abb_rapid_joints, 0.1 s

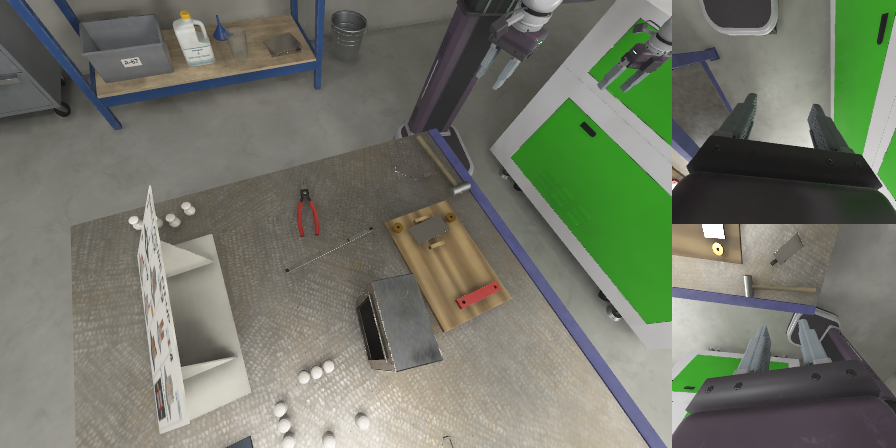R joints 22 28 21 94 0 37 -143, 437 -344 333, 0 0 -100, -86 -52 0, 41. L joints 10 25 46 105 -1 5 -20, 338 240 211, -1 0 -100, 18 98 0, 73. Torso joints 812. Base. Camera 990 -866 755, -42 15 -89, 17 98 9
T_ROB_R: MoveAbsJ [22.2,28.3,21.2,93.6,0.0,37.1,-143.3], vmax, fine, tool0;
T_ROB_R: g_MoveTo 40.8;
T_ROB_L: MoveAbsJ [10.4,24.7,45.7,104.9,-1.2,5.1,-19.7], vmax, fine, tool0;
T_ROB_L: g_MoveTo 72.7;
Set_torso [812.5];
Set_base [0.0,0.0,0.0];

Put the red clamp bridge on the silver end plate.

T_ROB_R: MoveAbsJ [21.9,28.7,21.0,93.2,-0.1,37.3,-142.9], vmax, fine, tool0;
T_ROB_L: MoveAbsJ [10.5,25.1,45.4,104.4,-1.1,5.4,-19.8], vmax, fine, tool0;
Set_base [16.6,6.1,-0.6];
